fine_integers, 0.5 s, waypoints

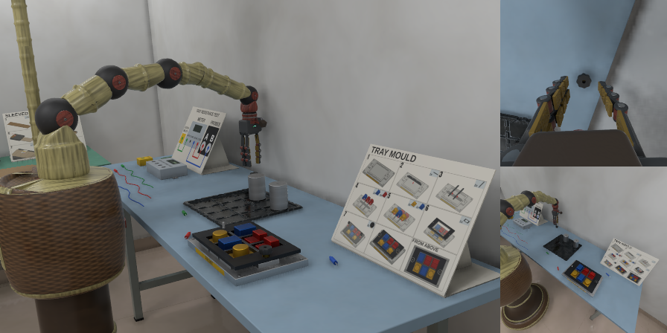R 805 305 879, -1 0 -100, 92 38 -1, 54. Base. Camera -11 -1777 1376, 35 91 -23, 92 -37 -7
80504,30460,87896,-17453,-26063,119,5432,0,0,0

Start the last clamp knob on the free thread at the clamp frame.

80395,30417,82969,-17289,-26158,171,5432,2,0,2
